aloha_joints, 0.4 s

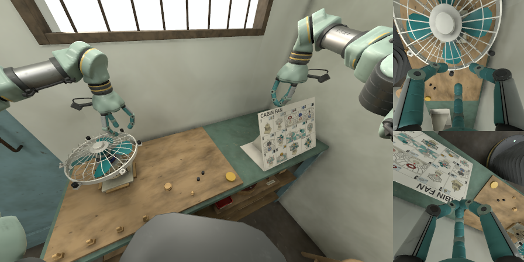R joints 116 19 -117 38 -103 123 33, 640 -263 335, 0 -1 -100, -50 86 0, 0, tips 0 -6 147, 7 5 147, -6 6 147. L joints 118 59 -105 99 -116 120 59, 472 365 269, 0 1 -100, 49 87 1, 49, tips 0 32 147, 28 -16 146, -28 -17 146. Torso joints 348. Base. Camera 111 13 592, 76 10 -64, 13 -99 0
[2.058, 1.021, -1.829, 1.723, -2.025, 2.090, 1.030, 0.34, 0.000, 0.032, 0.147, 0.028, -0.016, 0.146, -0.028, -0.017, 0.146, 2.028, 0.327, -2.049, 0.655, -1.806, 2.139, 0.568, 0.00, 0.000, -0.006, 0.147, 0.007, 0.005, 0.147, -0.006, 0.006, 0.147, 0.348, 0.000, 0.000, 0.000]

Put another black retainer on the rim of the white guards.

[1.889, 0.847, -1.715, 1.870, -1.988, 1.952, 1.517, 0.34, 0.000, 0.032, 0.147, 0.029, -0.016, 0.146, -0.028, -0.016, 0.147, 2.029, 0.328, -2.048, 0.657, -1.805, 2.138, 0.568, 0.00, 0.000, -0.002, 0.144, 0.001, 0.002, 0.145, 0.000, 0.003, 0.144, 0.348, 0.000, 0.000, 0.000]
